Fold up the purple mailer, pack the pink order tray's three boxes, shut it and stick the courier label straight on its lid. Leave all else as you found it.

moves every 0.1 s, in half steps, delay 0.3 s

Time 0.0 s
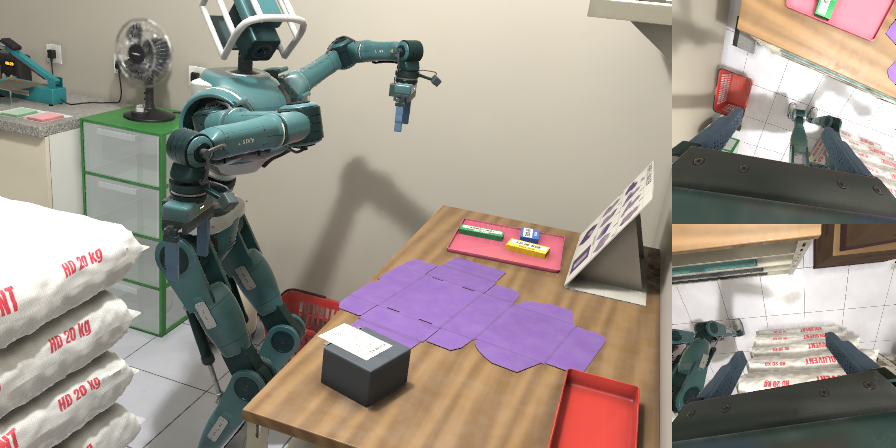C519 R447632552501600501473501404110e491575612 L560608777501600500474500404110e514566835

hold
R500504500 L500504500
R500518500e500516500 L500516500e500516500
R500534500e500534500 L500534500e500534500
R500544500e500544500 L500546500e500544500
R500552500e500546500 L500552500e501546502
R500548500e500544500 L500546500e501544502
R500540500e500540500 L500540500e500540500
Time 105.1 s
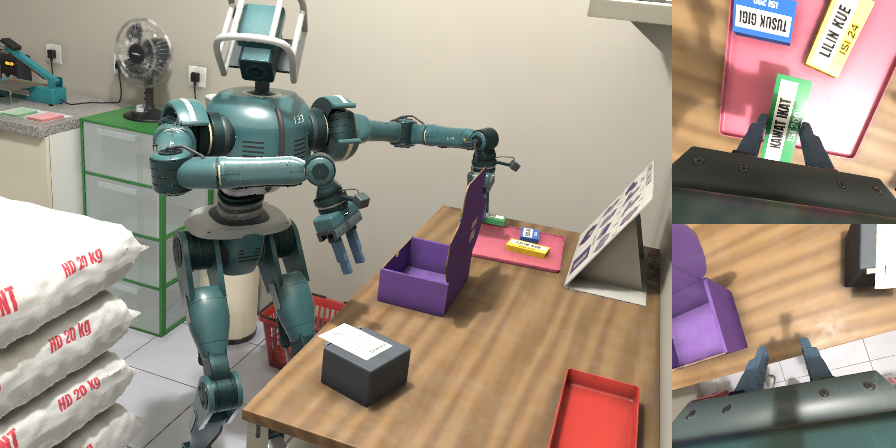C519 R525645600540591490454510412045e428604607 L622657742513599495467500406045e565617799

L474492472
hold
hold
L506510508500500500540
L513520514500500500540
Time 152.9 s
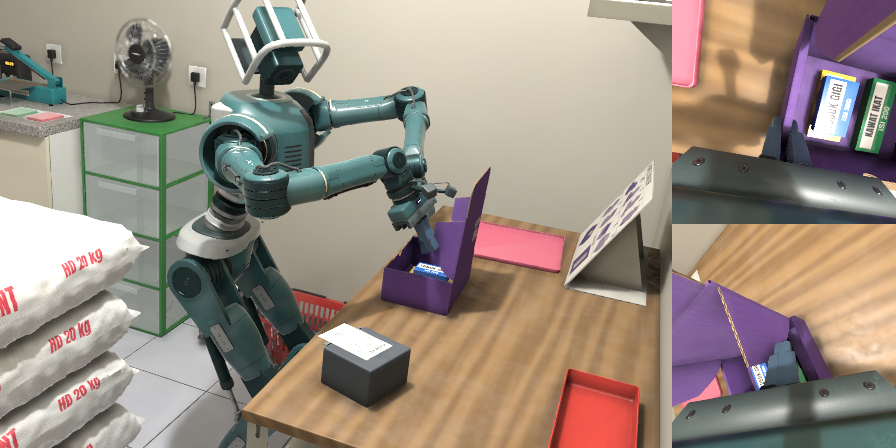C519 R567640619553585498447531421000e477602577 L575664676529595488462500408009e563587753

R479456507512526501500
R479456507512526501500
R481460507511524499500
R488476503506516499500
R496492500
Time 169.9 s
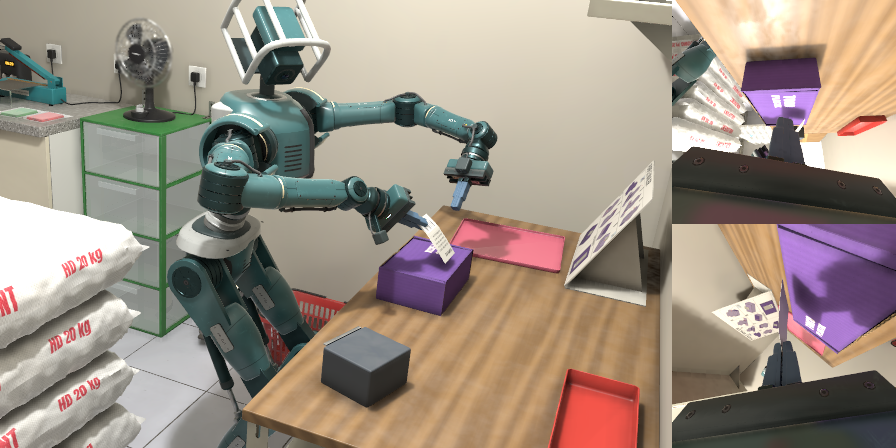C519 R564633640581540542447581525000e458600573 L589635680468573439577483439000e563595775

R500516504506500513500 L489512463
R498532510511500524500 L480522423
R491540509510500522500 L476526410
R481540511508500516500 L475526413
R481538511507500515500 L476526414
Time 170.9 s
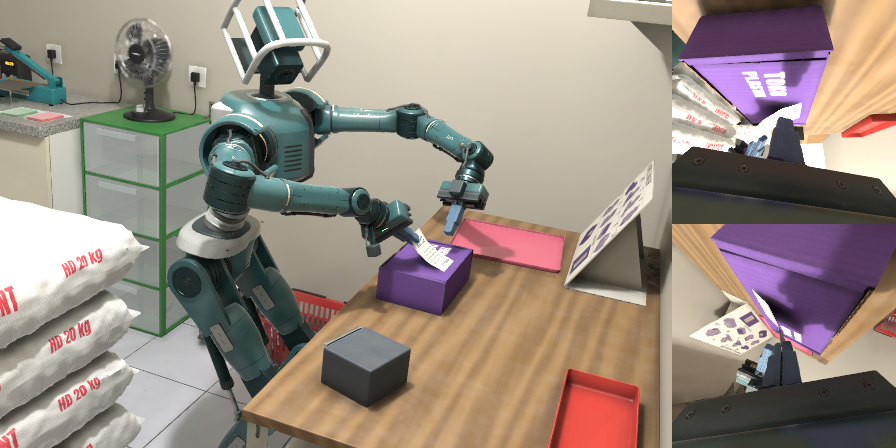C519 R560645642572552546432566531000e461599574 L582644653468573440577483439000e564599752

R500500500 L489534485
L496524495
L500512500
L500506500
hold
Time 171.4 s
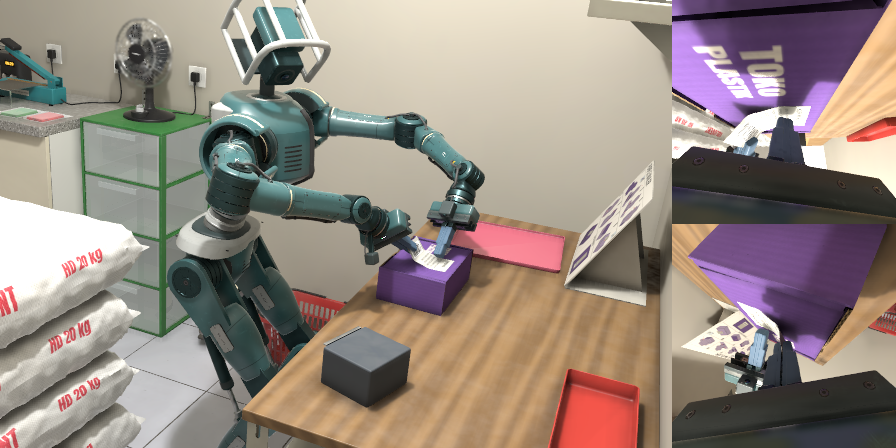C519 R560649643569554548428562533000e463600574 L576653641468573439577483439000e563604743

hold
R500500500500500500515
hold
hold
hold
hold
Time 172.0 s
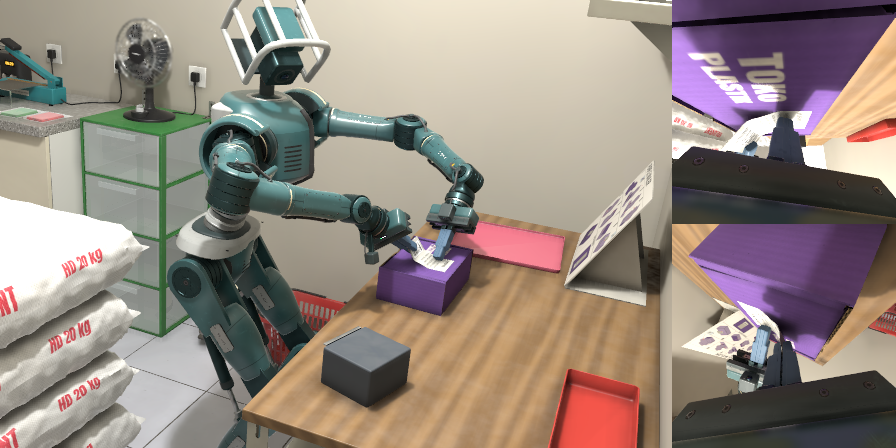C519 R560649643569555548429562533003e463600574 L576654641468573439577482439000e563604743

hold
R492492493
R475476481
R461466469
R457466460
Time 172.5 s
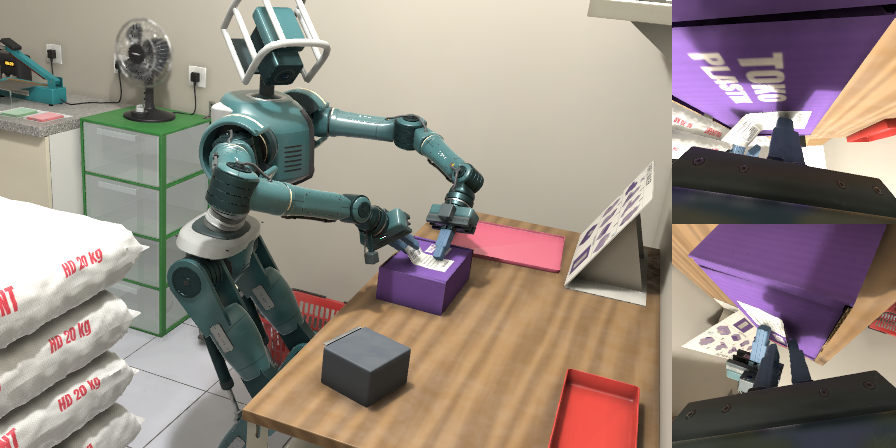C519 R559649643569554548429562533015e463600574 L576654641468573439577482439000e563604743

R452464449
R444458438
R441454430 L493490503
R438454429503500501500 L477458508
R438454429e426544530 L459446517
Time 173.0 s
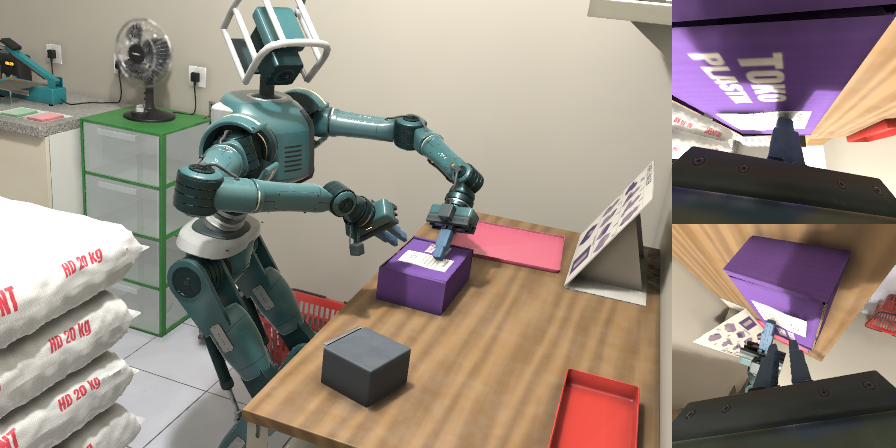C519 R549640633569555547429562533015e444603574 L576654641468573439577482439000e563604743

R438454429e445548530 L440468528
R454466444500498500500 L442502527
R479486474 L464528517
L485540509
L494540505
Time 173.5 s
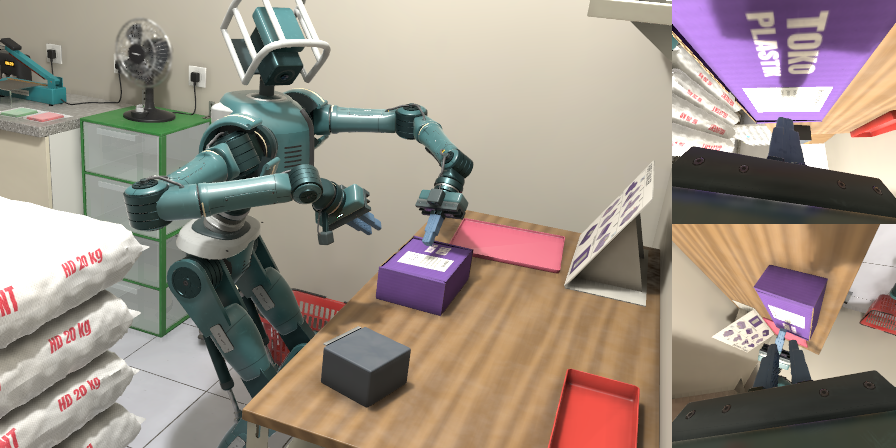C519 R534629615569554548429562533015e421615581 L569646644469573439577482439000e564597750

R501500497 L496528502
hold
hold
hold
L500508500
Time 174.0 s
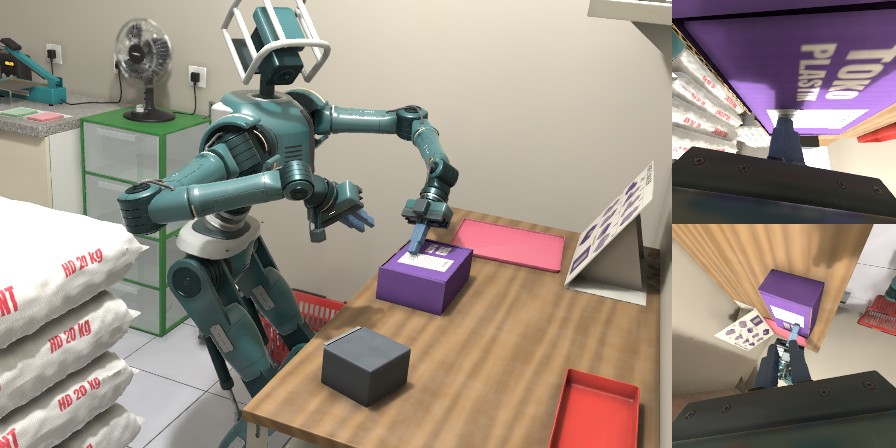C519 R530626610569554548428562533015e419616582 L561654647469573439577482439000e565600753

L500510500
L500512500
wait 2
R485482496500500500540 L501468506503500501540e498472505
R467462496500500500540 L503428516503500501540
R458452495500500500540 L510418541501500497540
R463458495 L518438571502500499540
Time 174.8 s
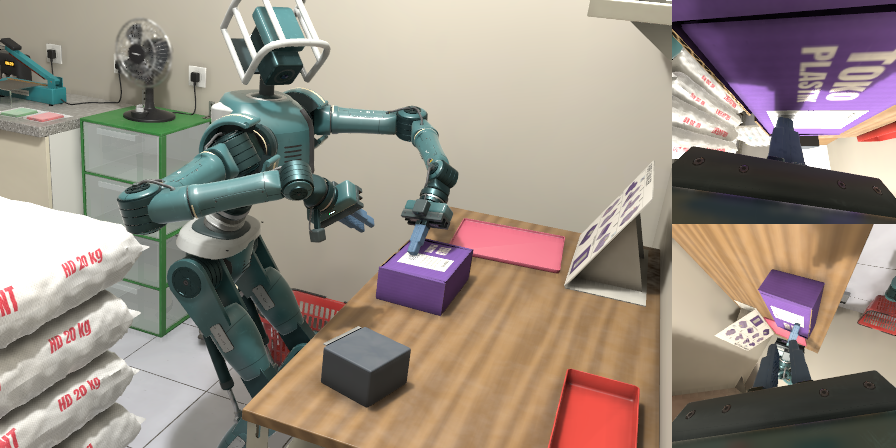C519 R530625610569554548428562533015e419616582 L561654647469572439577482439000e565600753

R479476499 L523450587500500500540
R494492501 L522458589500502500536
L522460589e484486580
L524460590e481488577
L524460590e477492575
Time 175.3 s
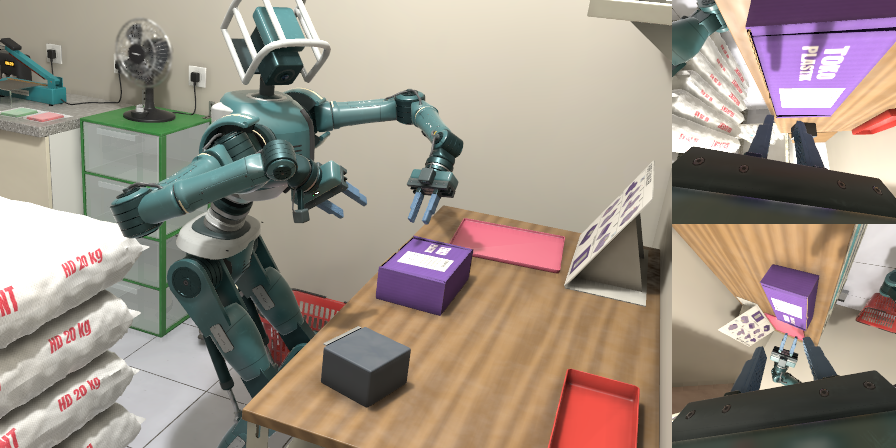C519 R521616609569554548428562533056e416619585 L565637662469573439577482439033e563591768

L520464586e476492566
L513478551e485500540
L505492515e496502511
hold
L499502498
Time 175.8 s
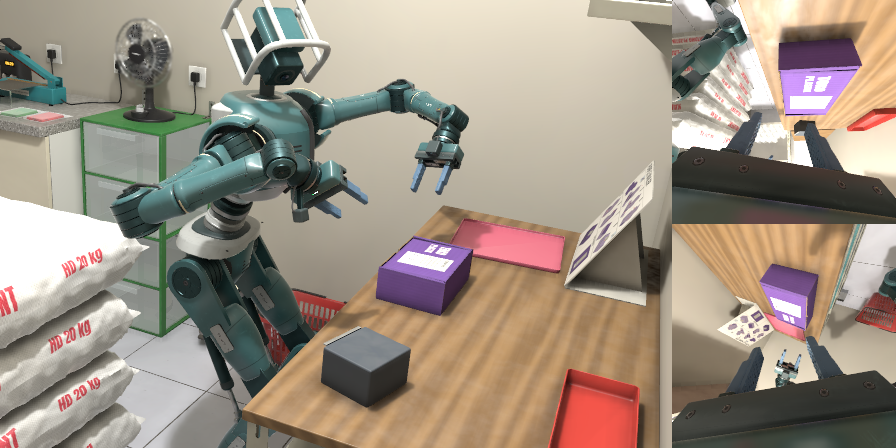C519 R521616609569554548428562533060e416620585 L570626687469573439577482439060e558588789

hold
hold
hold
hold
L500502500
hold
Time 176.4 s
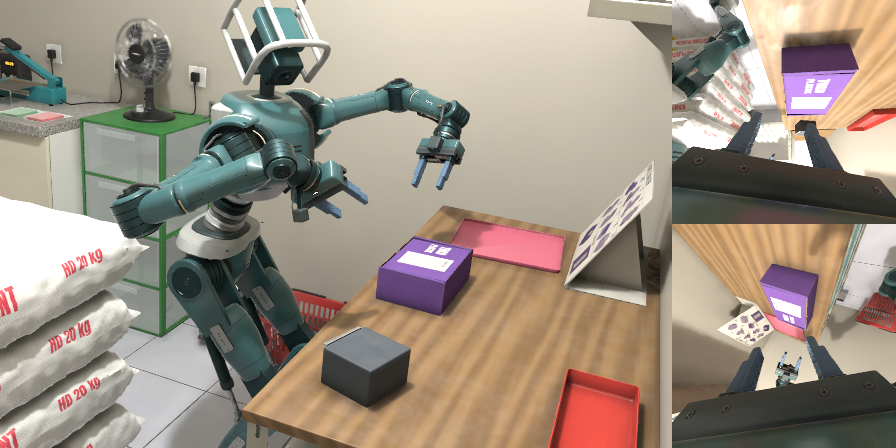C519 R521616609569554548428562533060e416620585 L571625689468573440577483438060e557588790

hold
hold
hold
hold
hold
hold
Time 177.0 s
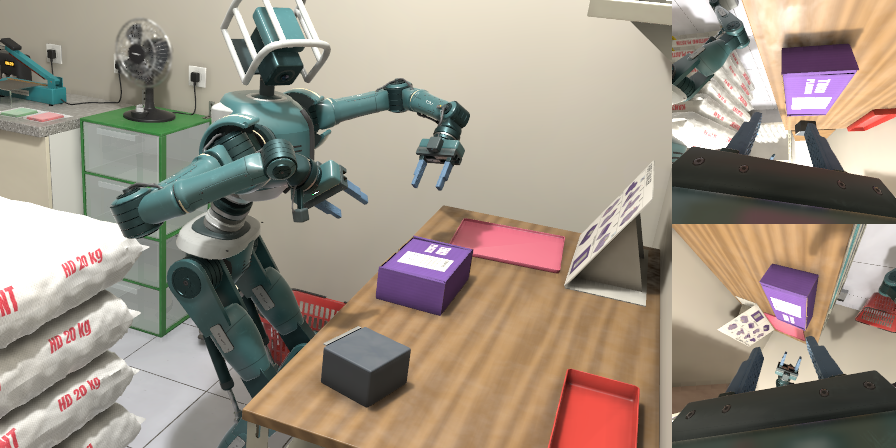C519 R521616609569554548428562533060e416620585 L571626689468573440577483438060e557588790

hold
hold
hold
hold
hold
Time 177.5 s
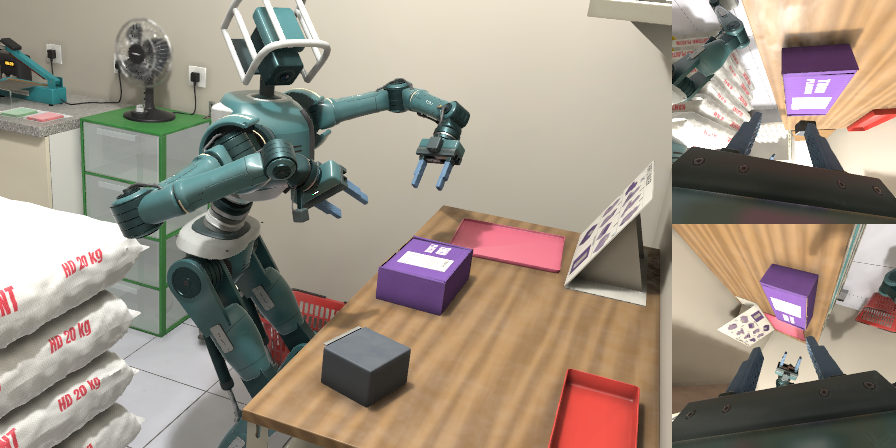C519 R521616609569554548428562533060e416620585 L571625689468573440577483438060e557588790

done
